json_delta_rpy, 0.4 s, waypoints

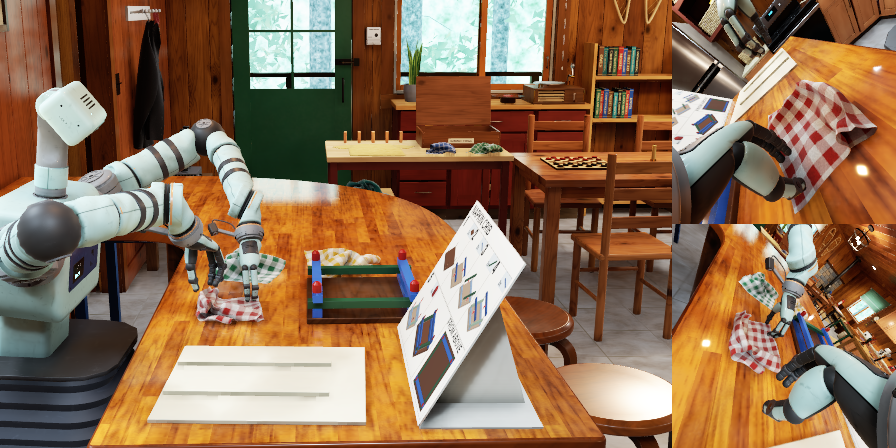R 396 -131 1112, 0 0 -100, 58 82 0, 29, tips 13 18 105, 17 60 106, 4 60 106. L 452 78 1022, -1 0 -100, -27 96 0, 32, tips 13 -17 104, 18 -61 106, 3 -61 105. Base. Camera 695 -1695 1626, -3 97 -24, 100 3 0

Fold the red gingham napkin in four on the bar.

{"right": {"position": {"x": 0.0, "y": -0.6, "z": -0.1}, "thumb": {"thumb_x": 0.0, "thumb_y": 0.1, "thumb_z": 0.0}, "index": {"index_x": 0.0, "index_y": -0.1, "index_z": 0.0}, "middle": {"middle_x": 0.0, "middle_y": 0.1, "middle_z": 0.0}}, "left": {"position": {"x": 0.6, "y": 0.3, "z": -8.9}, "rotation": {"roll": -0.3, "pitch": -0.2, "yaw": -0.1}, "thumb": {"thumb_x": 0.2, "thumb_y": 0.2, "thumb_z": 0.0}, "index": {"index_x": 0.0, "index_y": -0.1, "index_z": 0.0}, "middle": {"middle_x": 0.0, "middle_y": -0.1, "middle_z": 0.0}}, "base": {"forward": 0.2, "left": -0.2, "turn_left": 0.0}}
